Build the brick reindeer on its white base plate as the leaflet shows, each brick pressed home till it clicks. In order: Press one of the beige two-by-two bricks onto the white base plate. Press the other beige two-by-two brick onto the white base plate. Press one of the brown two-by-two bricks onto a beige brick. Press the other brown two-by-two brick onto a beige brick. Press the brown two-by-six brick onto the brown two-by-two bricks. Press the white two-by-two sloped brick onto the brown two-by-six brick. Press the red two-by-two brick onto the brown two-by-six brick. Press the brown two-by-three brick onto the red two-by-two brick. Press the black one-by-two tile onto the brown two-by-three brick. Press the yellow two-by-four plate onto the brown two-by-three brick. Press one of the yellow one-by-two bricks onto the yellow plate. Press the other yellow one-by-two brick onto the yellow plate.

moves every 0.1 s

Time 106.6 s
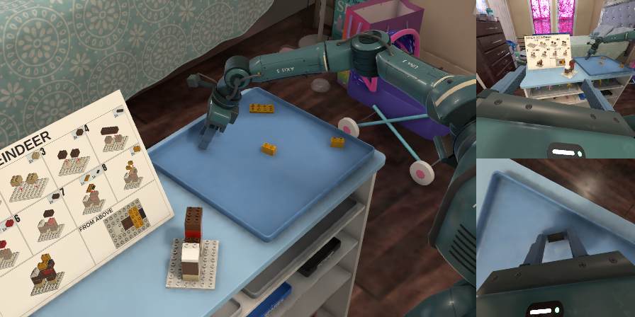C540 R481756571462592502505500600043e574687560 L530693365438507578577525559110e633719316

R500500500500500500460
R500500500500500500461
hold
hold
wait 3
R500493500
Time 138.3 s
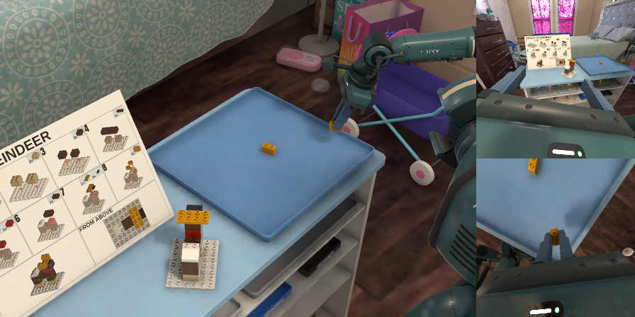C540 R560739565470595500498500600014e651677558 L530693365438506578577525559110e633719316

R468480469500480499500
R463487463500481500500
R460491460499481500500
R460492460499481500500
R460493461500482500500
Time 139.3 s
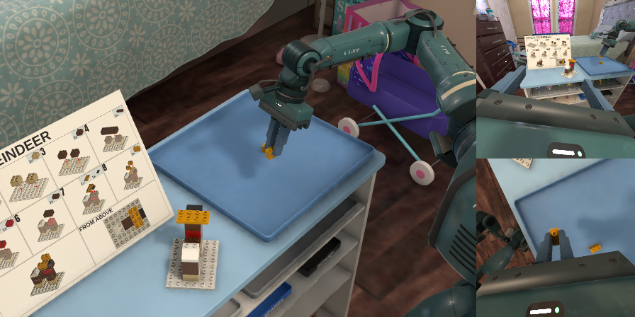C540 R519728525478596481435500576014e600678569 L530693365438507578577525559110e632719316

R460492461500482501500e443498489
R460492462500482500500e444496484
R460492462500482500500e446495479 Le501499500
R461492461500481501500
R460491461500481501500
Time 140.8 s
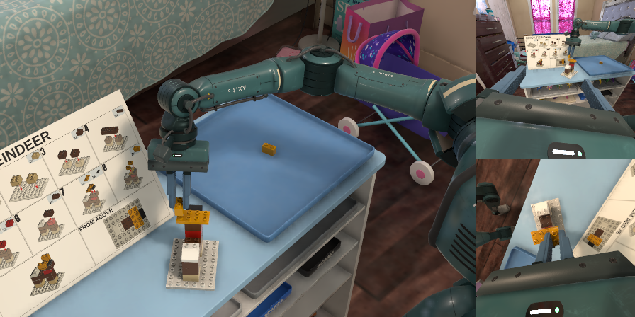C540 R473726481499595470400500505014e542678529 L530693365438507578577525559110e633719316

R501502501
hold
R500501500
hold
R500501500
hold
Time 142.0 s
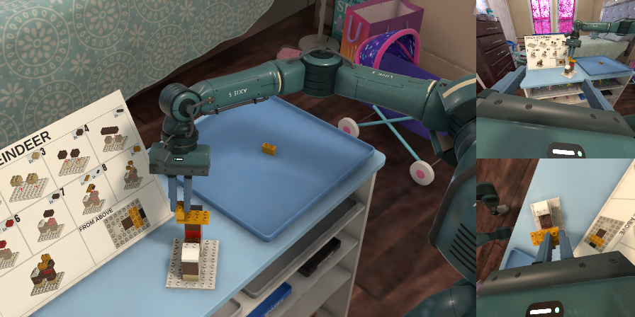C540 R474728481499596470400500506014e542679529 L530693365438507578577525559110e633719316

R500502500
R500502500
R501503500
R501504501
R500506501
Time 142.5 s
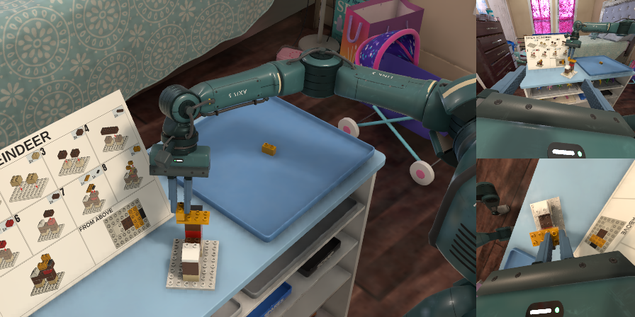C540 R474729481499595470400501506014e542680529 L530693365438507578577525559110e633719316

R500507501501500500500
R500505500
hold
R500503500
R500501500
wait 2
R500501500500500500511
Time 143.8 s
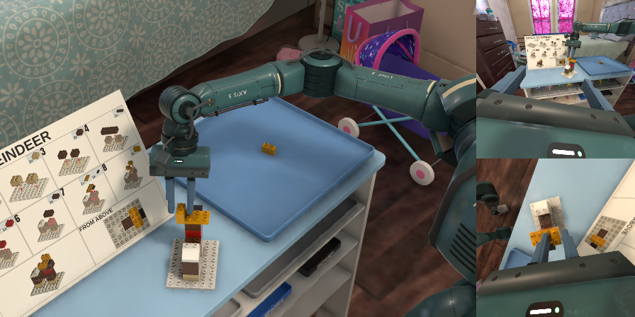C540 R474728481499596471400501506025e542680529 L530693365438507578577525559110e633719316

R501480502500504500500
R503474504500510500500
R506477509500515500503
R510488516500518500500
R513499521500519500500e521496528
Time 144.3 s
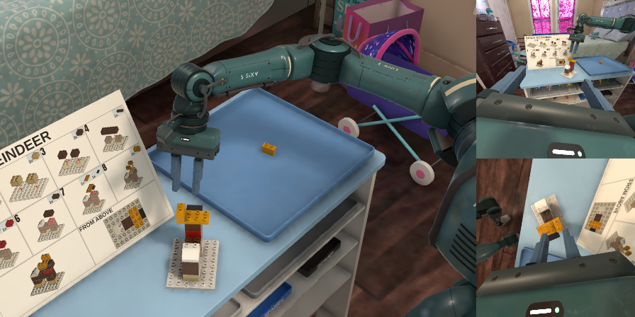C540 R477719486492596472404500528028e546675535 L530693365438507578577525559110e633719316

R516504525499520500500
R518506527499520500500
R519508528500520499500
R520508529500519499500
R520508529500519500500
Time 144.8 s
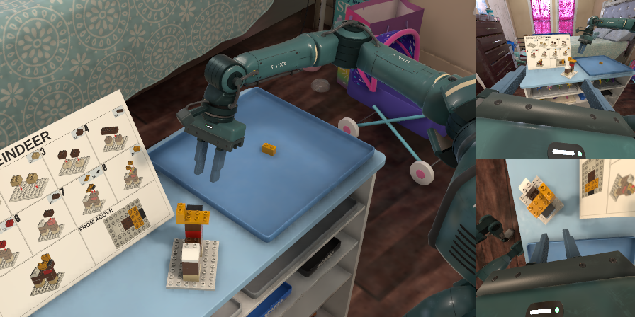C540 R487722501482595476421500561028e559676550 L530693365438507578577525559110e633719316

R520508529500520500500
R520508529499520500500
R519508529499520500500
R519508530500519500500
R520507530500519500500
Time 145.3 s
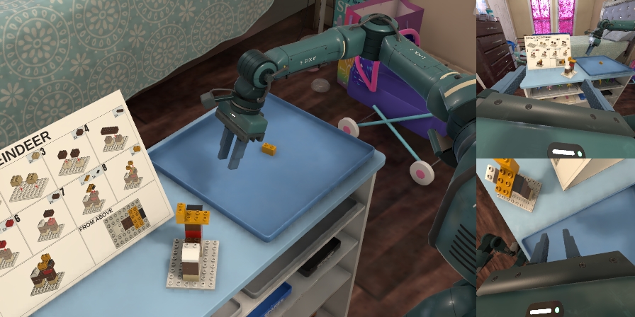C540 R497726516474595483447500585028e575677561 L530693365438507578577525559110e633719316

R520507529500520500500
R520508529500520500500
R520508530500519500500
R520508530500519500500
R520508530500520500500
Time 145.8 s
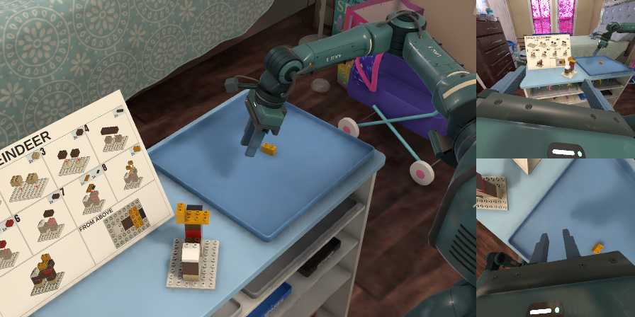C540 R508730532469595494481500598028e591678567 L530693365438507578577525559110e633719316

R521508530500520500500
R521508530500520500500
R520507529500519500500
R520508529500519500500
R519508528500520500500
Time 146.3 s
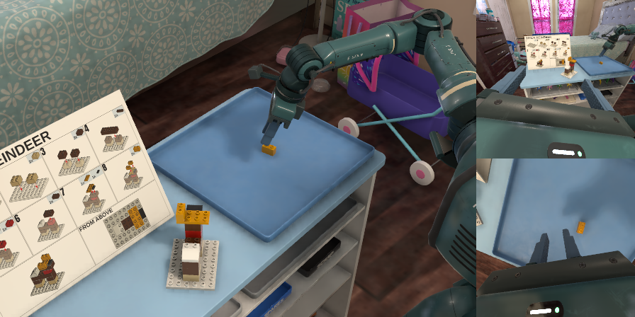C540 R519735548468595505517501598028e606678570 L530693365438507578577525559110e633719316

R517509526500520500500
R514511524501519500500
R512515523501519500500
R508516519500517500500
R504515513500512500500
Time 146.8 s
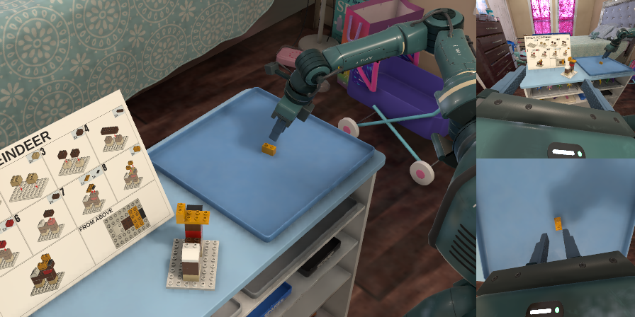C540 R525741559471594516549500587028e612678570 L530693365438507578577525559110e633719316

R500511506500507500500
R499507502
R499503501
R499502500
hold
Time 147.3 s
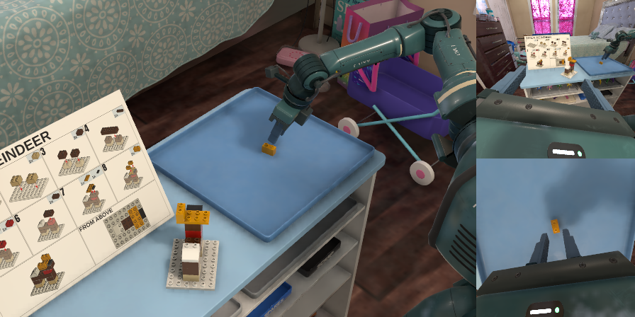C540 R525744560472594517552500585028e611678570 L530693365438507578577525559110e633719316

hold
hold
R498506501
R495513503
R494517503500500499500
R494518503
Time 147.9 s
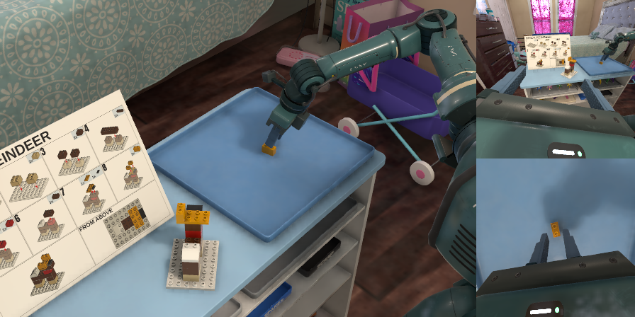C540 R523749561472595517552500585028e609679570 L530693365438507578577525559110e633719316

R495516503
R496513502
R498508502
R498505501
hold
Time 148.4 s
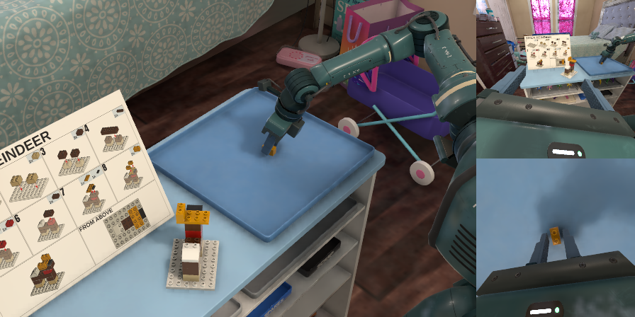C540 R521755562473595517552500585028e606680570 L530693365438507578577525559110e633719316

hold
R500500500
R500500500500500500472
hold
hold
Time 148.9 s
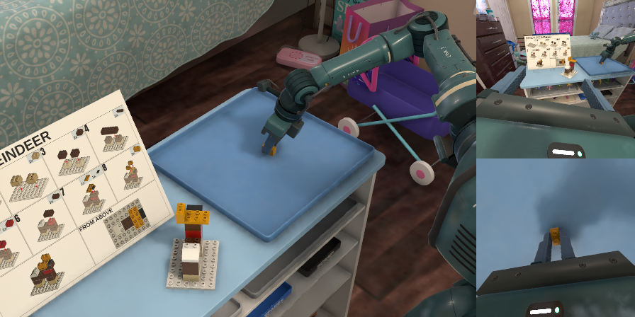C540 R521755562473595517552500585015e605680569 L530693365438507578577525559110e633719316

hold
hold
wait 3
R500492500
R500483500500499500500
R500474499500494500500
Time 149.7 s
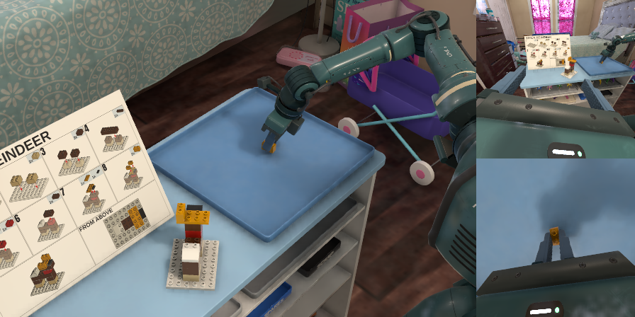C540 R521752562472595517552500586014e606679570 L530693365438507578577525559110e633719316

R499468498500488500500
R497468495500484500500
R495471490500481500500
R493476484500480500500
R490479480500480500500
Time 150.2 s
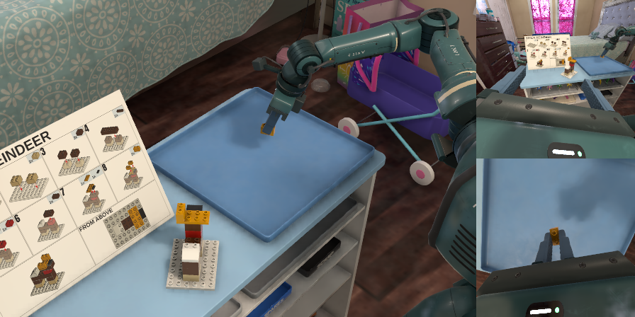C540 R519736558469595508525500597014e609678570 L530693365438507578577525559110e633719316

R488485475500480500500
R486488471500480500500
R485490467500480501500
R485491466500481501500
R486492466500481500500e477497497 Le501500500
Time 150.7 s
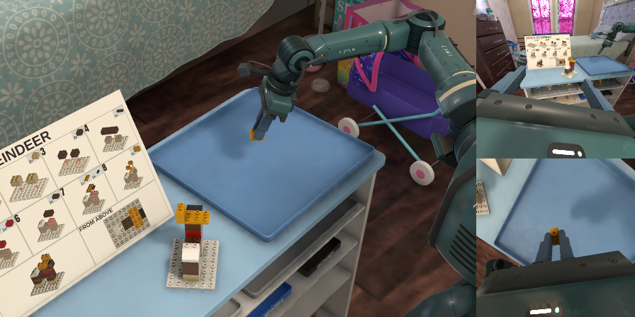C540 R512730542467594497489500599014e600679569 L530693365438507578577525559110e633719316

R485492467500480500500
R484491467500480500500
R486493466500480500500
R486492467500480500500
R486491467499480500500
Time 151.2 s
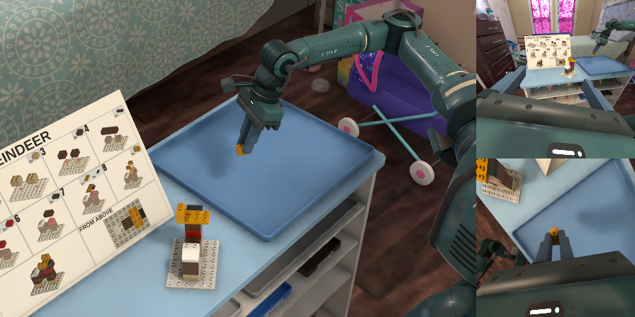C540 R504725525471595485454499589014e587677566 L530693365438507578577525559110e633719316

R485491467499481500500
R485492467500481500500
R486492467500480501500
R486492466500480501500
R486492467500480500500e471494483
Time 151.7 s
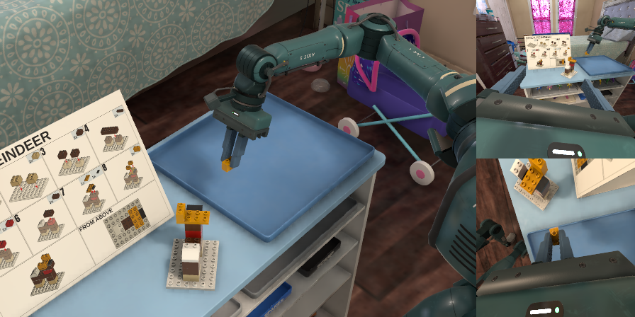C540 R497721507478594476425500566014e572676559 L530693365438507578577525559110e633719316

R486491467500480500500
R486491467500481500500
R486492467500481500500
R487494470500480500500
R489496473500480501500
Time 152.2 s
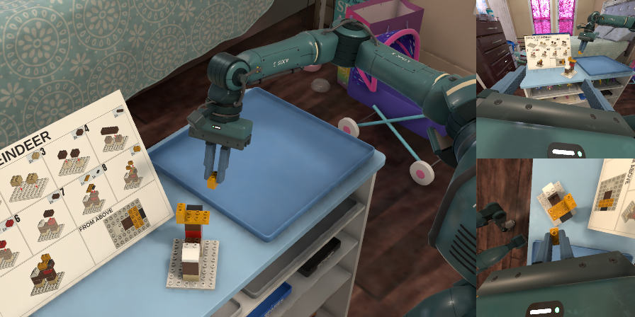C540 R489717490489595470406500535014e556674548 L530693365438507578577525559110e633719316

R490501476500481501500
R492506479500482500500
R495510487500486500500
R498511494500490500500
R499508498
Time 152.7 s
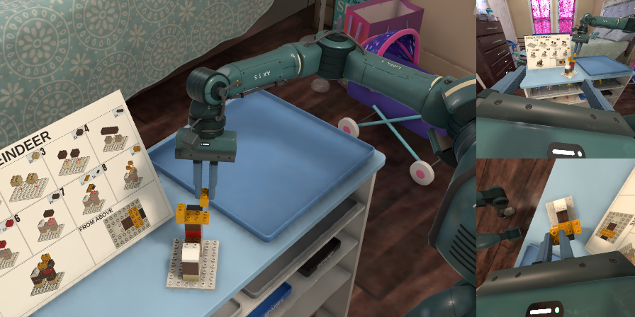C540 R486720481498595468400500507014e549676540 L530693365438507578577525559110e633719316

R499505499
hold
R500502500
hold
hold
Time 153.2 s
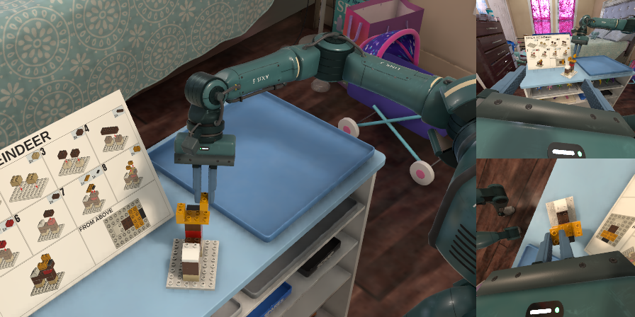C540 R486722480498595468400500506014e548677539 L530693365438507578577525559110e633719316

hold
R500501501
hold
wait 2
R501506499500499500500
R501511499500499499500
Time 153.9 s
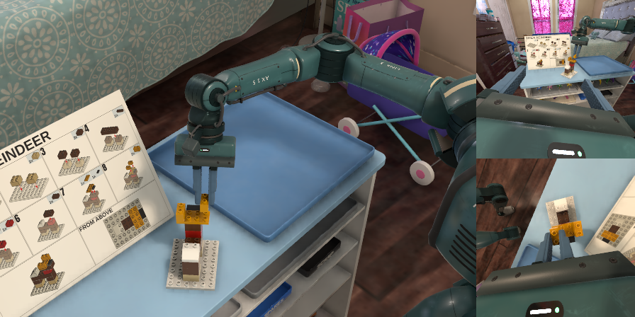C540 R486723481498595468400500505014e549677539 L530693365438507578577525559110e633719316

R500514499
R500512499
R500508499
R500504500
R500502500
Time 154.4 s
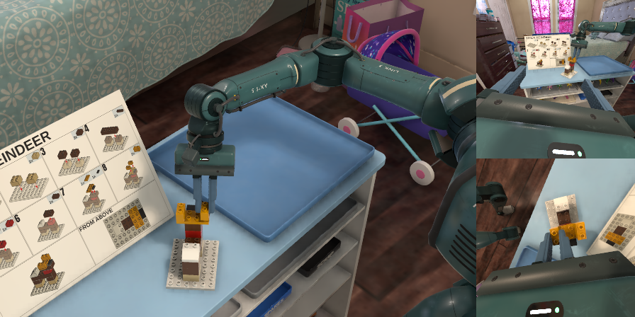C540 R486728480499595468400501505014e548679539 L530693365438507578577525559110e633719316

R500502500
R501503500
R501504501
R500505500
R500506500
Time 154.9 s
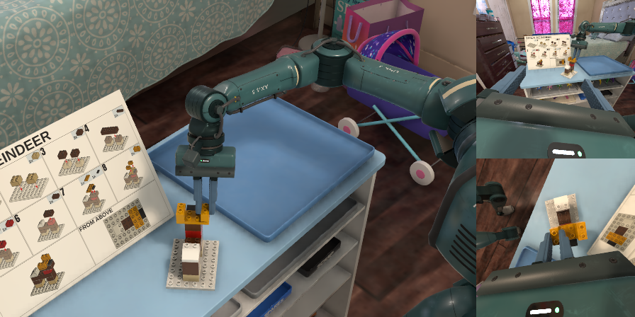C540 R486729480499595468400501505014e549680539 L530693365438507578577525559110e633719316

hold
hold
R500502500
R500500500
hold
hold
R500502500
R500504499
R500505499
R500504499
R500502500
R500500500
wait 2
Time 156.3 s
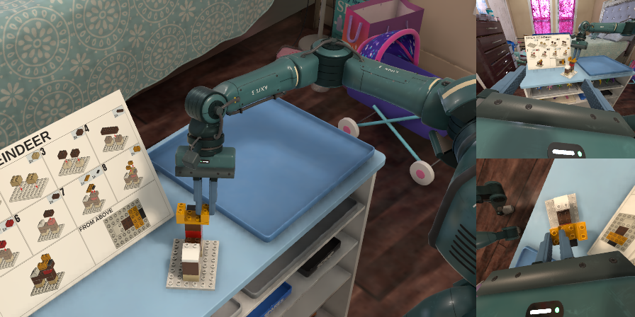C540 R486729480499595468400501505014e548680539 L530693365438507578577525559110e633719316

R500500499500500500511
hold
hold
hold
R500499501501500500500
R500497501504500500500
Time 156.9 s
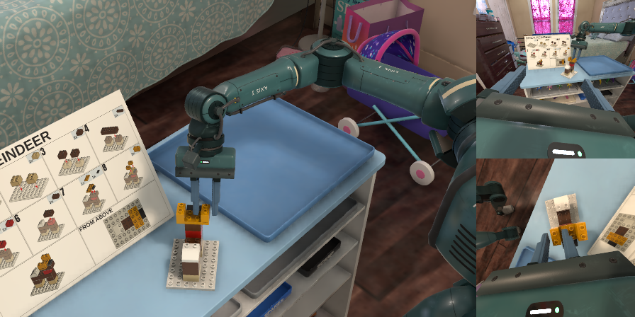C540 R486729480499595469400501505025e548680539 L530693365438507578577525559110e633719316

R500494502508500500500
R500491503512500500500
R500490503515500499500
R500491501516500499500e490481483
R500494499514500500500e491484484
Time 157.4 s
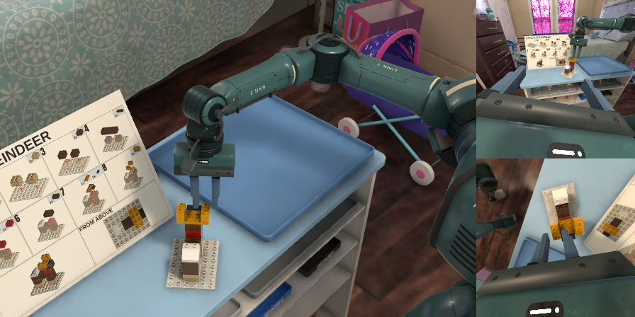C540 R486725481500599489400501505025e544673533 L530693365438507578577525559110e633719316

R501497498510500500500
R501500498506500500500
hold
hold
hold
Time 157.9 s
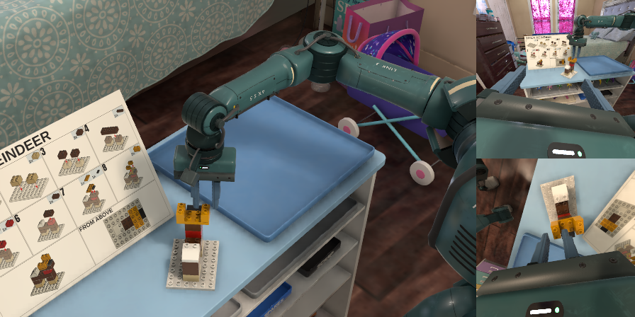C540 R486724480500600500400500505025e543671530 L530693365438507578577525559110e633719316

R500500500500500500475
hold
hold
hold
hold
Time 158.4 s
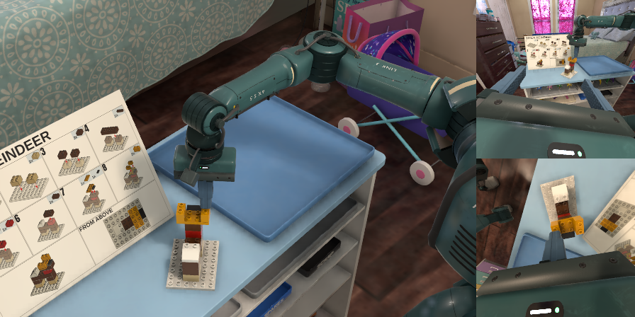C540 R486724480500600500400500505000e543671530 L530693365438507578577525559110e633719316

hold
R500501500
R500504500
R500505500
R500505500
R500504500
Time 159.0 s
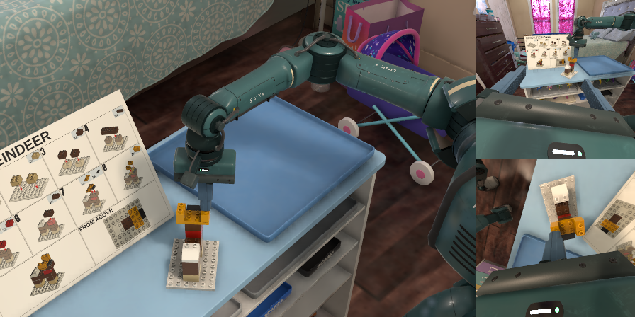C540 R486726480500600500400500505000e542671530 L530693365438507578577525559110e633719316

R500505500
R500505500
R500505500500500499500
R500504500
R500502500
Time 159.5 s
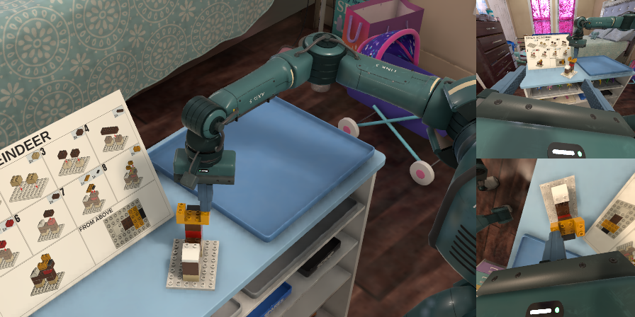C540 R486726480500600500400500505000e542672529 L530693365438507578577525559110e633719316

R500501500
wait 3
R500500500
R500493500
R502483501500500500540
R511470501500500500540
R522463502500500500540
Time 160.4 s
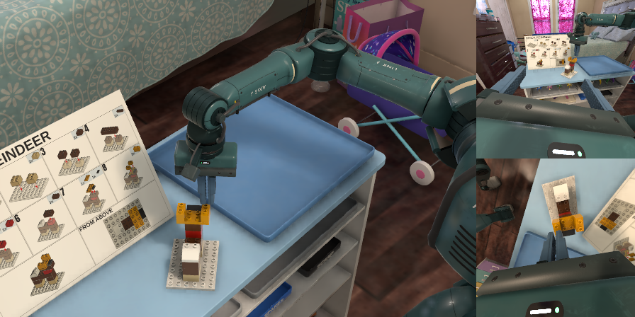C540 R488719481500600500400500505008e543669530 L530693365438507578577525559110e633719316

R531462503500500500540
R536467504500500500540
R530476504500500500540
R520485503500500500535
R510493501
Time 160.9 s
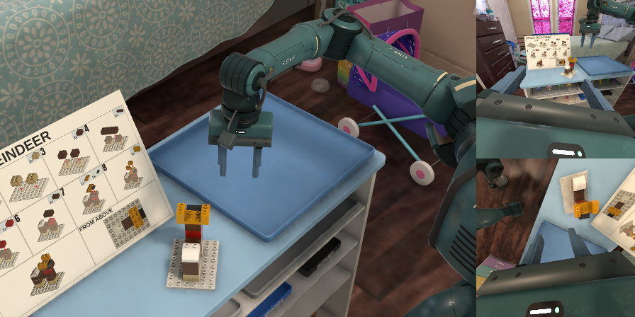C540 R503704482499600499400499505053e550663539 L530693365438507578577525559110e633719316

hold
hold
hold
hold
R500500500
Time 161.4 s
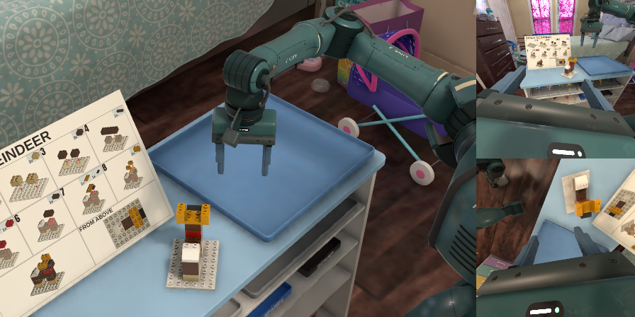C540 R504704482500600499400500505070e550662539 L530693365438507578577525559110e633719316

hold
hold
hold
hold
hold
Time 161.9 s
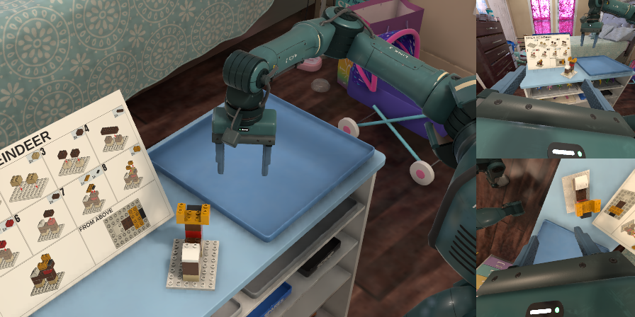C540 R504704482500600499400500505070e550662539 L530693365438507578577525559110e633719316

done
